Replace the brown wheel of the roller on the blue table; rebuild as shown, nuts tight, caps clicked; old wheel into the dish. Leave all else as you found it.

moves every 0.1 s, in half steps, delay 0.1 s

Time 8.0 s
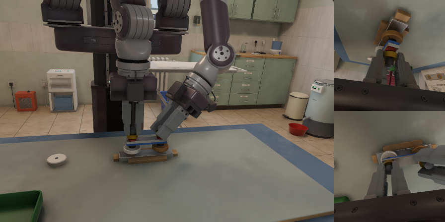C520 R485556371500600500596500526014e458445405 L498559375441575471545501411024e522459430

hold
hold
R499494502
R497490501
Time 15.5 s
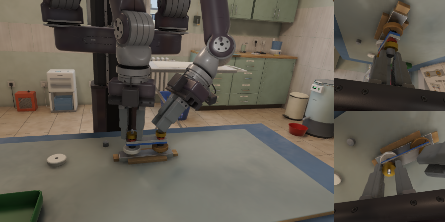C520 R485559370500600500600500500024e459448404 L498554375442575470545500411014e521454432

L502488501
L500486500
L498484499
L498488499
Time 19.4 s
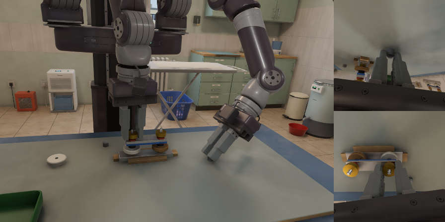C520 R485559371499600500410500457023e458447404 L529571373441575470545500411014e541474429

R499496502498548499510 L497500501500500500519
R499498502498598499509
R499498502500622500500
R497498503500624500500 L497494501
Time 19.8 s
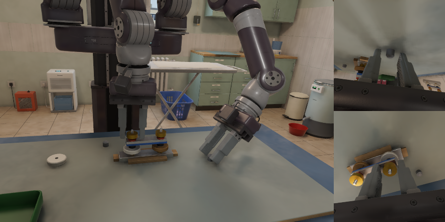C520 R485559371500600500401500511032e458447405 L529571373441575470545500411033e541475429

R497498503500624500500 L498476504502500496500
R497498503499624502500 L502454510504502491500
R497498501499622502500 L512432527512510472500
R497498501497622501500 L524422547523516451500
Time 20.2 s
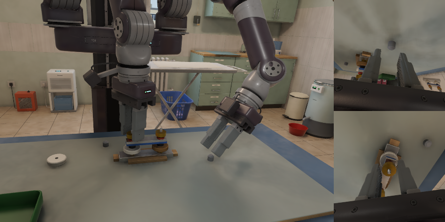C520 R485559371500600500447500585032e458447405 L531563375447581475543499410033e538464430

R497498503498624499500 L536428568530520435500
R497498503500624500500 L543440577531522428500
R497498501500624500500 L541454567525520437500
R500498500499624502500 L532468548517516451500
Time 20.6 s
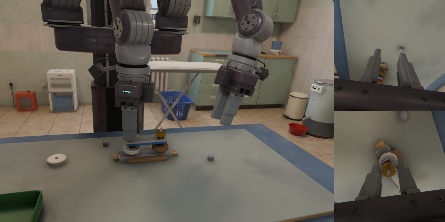C520 R484559371500600500533500594032e458447405 L539551389488599495530499405033e528442435

R500500500499624502500 L517484527510510472500
R499500502498624499500
R497498501498624499500
R497498501500622500500
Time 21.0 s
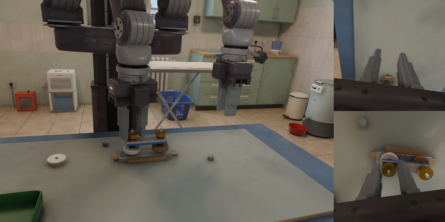C520 R485559371500600500594500534032e458447405 L542549392500600500526500403033e525439436

R499498502500624500500
R498498504500624500500
R498498504499624502500
R497498501499624502500
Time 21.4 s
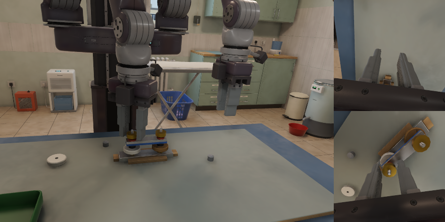C520 R485559371500600500585500447032e458447405 L542549392500600500526500403033e525439436

R497498501498624499500
R497498501498624499500
R499498502500624500500
R499498502499624502500
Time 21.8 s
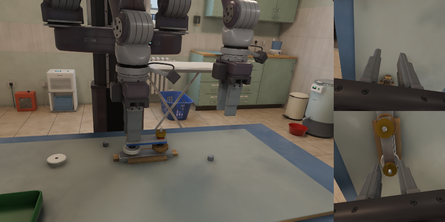C520 R485559371500600501512500401032e458447405 L542549392500600500526500403033e525439436

R499498502499622502500
R499498502497614501500
R497498501498574499500
R497500501500528500500
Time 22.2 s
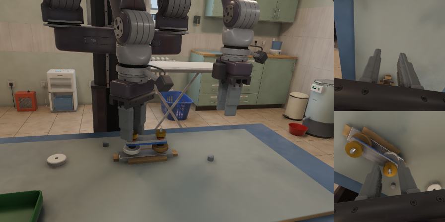C520 R485559371500600500441500420032e458447405 L542549392500600500526500403033e525439436

R497498501500504500500
hold
hold
hold
L497496503
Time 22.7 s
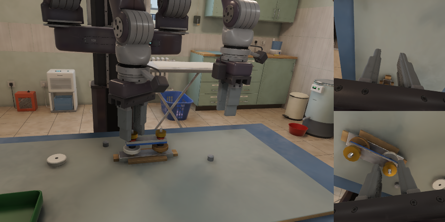C520 R485559371500600500439500421032e458447405 L542549392500600500526500403033e525439436

hold
L497498503
hold
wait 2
R499500502500450500489
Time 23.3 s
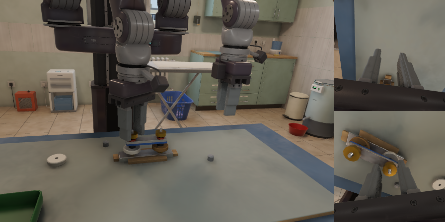C520 R485559371500600500439500421032e458447405 L541549393500600500526500403033e525439436

R499500502500400500500
R497498501501378498500
R499498502501378498500
R499498502501376498500
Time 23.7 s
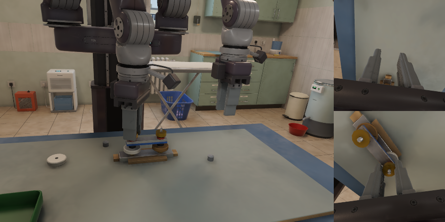C520 R485559371500600500502500400024e458447405 L541549393500600500526500403033e525439436

R499498502500376500497
R499498502500376500500
R499498502503376499500
R499498502503378499500
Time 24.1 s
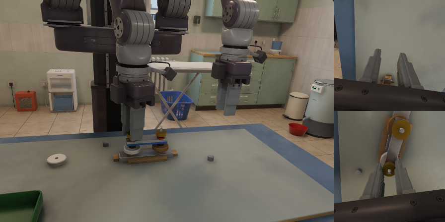C520 R485559371500600500580500439024e458447405 L541549392500600500526500403033e525439436

R497498501500378500500
R497498503500376500500
R497498501502376501500
R497498501502376501500
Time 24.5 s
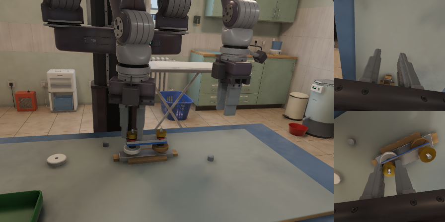C520 R485559371500600500597500524024e458447405 L541549393500600500526500403033e525439436

R497498501501376498500
R497498503501376498500
R497498501500376500500
R497498501500378500500
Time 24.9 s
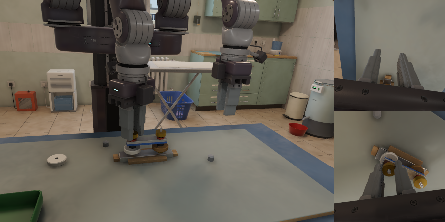C520 R485559371500600500542500591024e458447405 L541549393500600500526500403033e525439436

R497498501500376500500
R497498501500378500500
R497498501500376500500
R497498501500376500500
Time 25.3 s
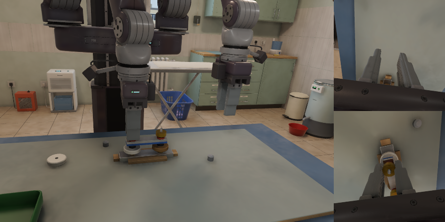C520 R485559371500600500456500590024e458447405 L541549393500600500526500403033e525439436

R497498501500376500500
R497498501500376500500
R497498501500376500500
R497498501500376500500
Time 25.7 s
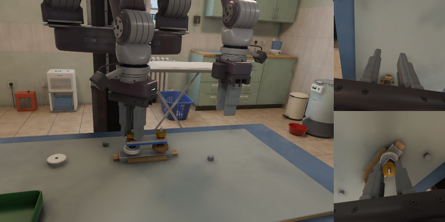C520 R485559371500600500402500522024e458447405 L541549393500600500526500403033e525439436

R497498501500384500500
R497498501500426500500
R497500501500470500500
hold
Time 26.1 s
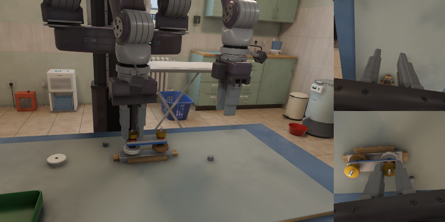C520 R485559371500600500410500457024e458447405 L541549393500600500526500403033e525439436

hold
R497498501500552500509
R497498501500600500500
R499498502499622502500
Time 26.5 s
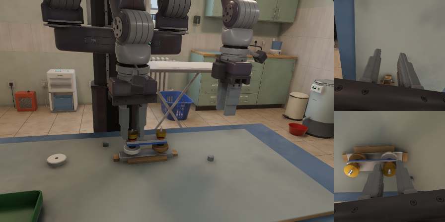C520 R485559370500600500402500478033e458447405 L541549393500600500526500403033e525439436

R499498502499624502500
R499498502500624500500
R497498501500624500500
R497498501500624500500
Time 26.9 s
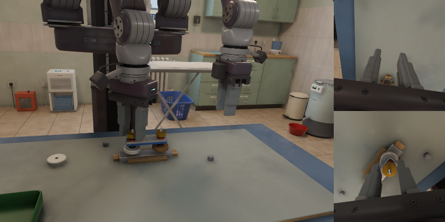C520 R485559370500600500422500562033e458447405 L541549393500600500526500403033e525439436

R497500501499624502500
R499500502499624502500
R499498502500624500500
R499498502498624499500
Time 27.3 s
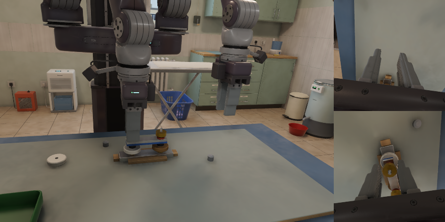C520 R485559370500600500500500600033e458447405 L541549393500600500526500403033e525439436

R497498503499624502500
R497498503500624500500
R497498501500622500500
R499498502500622500500
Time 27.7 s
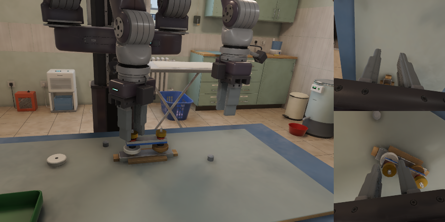C520 R484559371500600500578500562033e458447405 L541549393500600500526500403033e525439436

R499498502499624502500
R499498502497624501500
R497498501498624499500
R497498501498624499500
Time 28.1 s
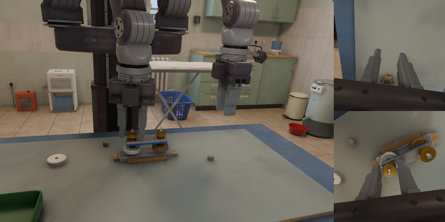C520 R485559371500600500598500478033e458447405 L541549393500600500526500403033e525439436

R497498501500624500500
R499498502500622500500
R499498502500624500500
R499498502497624501500
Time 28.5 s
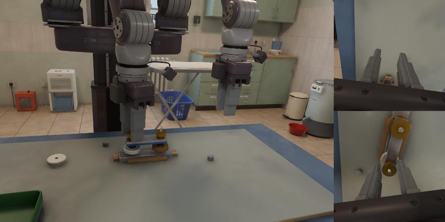C520 R485559370500600500544500410033e458447405 L541549393500600500526500403033e525439436

R497498501497624501500
R497498501500622500500
R497498501500616500500
R499500502500576500500
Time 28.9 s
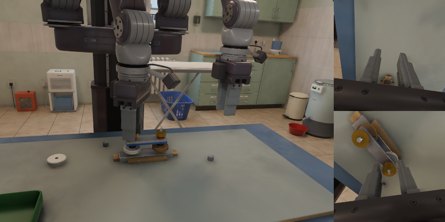C520 R485559370500600501458501409033e458447405 L541549393500600500526500403033e525439436

hold
hold
hold
R497498501500450500488
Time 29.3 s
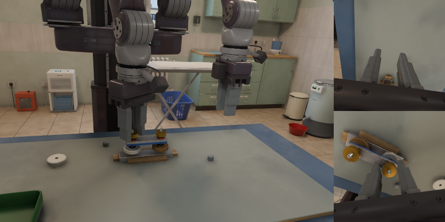C520 R485559370500600501439501421033e458447405 L541549393500600500526500403033e525439436

R497498501500400500500
R497498501500378500500
R497498501501376498500
R497498501501376498500
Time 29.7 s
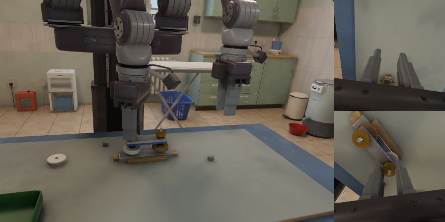C520 R485559370500600500502500400025e458447405 L541549393500600500526500403033e525439436

R497498501501376498500
R497498501500376500500
R497498501500376500500
R497496501501376498500
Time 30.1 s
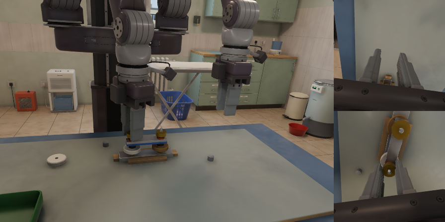C520 R485559371500600500579500439025e458447405 L541549393500600500526500403033e525439436

R497496501501378498500
R497496501500376500500
R499496502500376500500
R499496502500376500500
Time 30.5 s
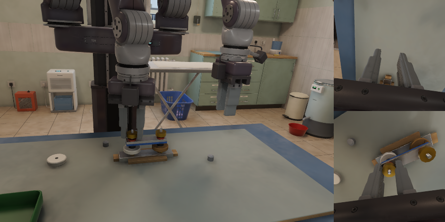C520 R485559370500600500597500524025e458447405 L541549392500600500526500403033e525439436

R499496502500376500500
R499498502500376500500
R498498504501376498500
R498496504503376499500
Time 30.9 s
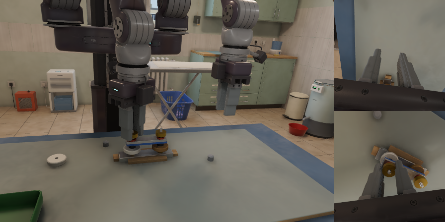C520 R485559370500600500542500591025e458447405 L541549393500600500526500403033e525439436

R499496502502376501500
R499498502500376500500
R499498502501378498500
R499498502501378498500
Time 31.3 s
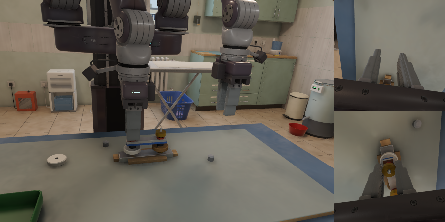C520 R485559370500600500456500590025e458447405 L541549393500600500526500403033e525439436

R497498501501376498500
R497496501501376498500
R497496501500376500500
R497496501500376500500
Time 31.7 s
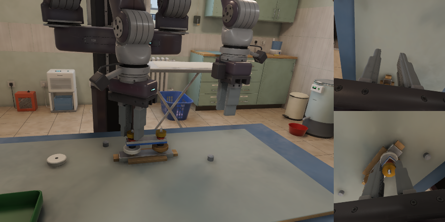C520 R485559370500600500402500521025e458447405 L541549393500600500526500403033e525439436

R498496504501384498500
R498498504501426498500
hold
R497498501500496500500
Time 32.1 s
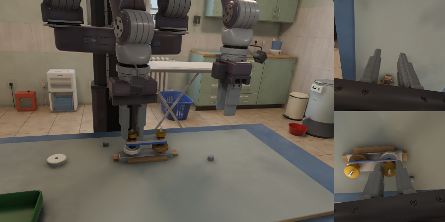C520 R485559371500600500410500457025e458447405 L541549392500600500526500403033e525439436

hold
R497498501500508500510
R497498501500550500508
R497498501500596500500
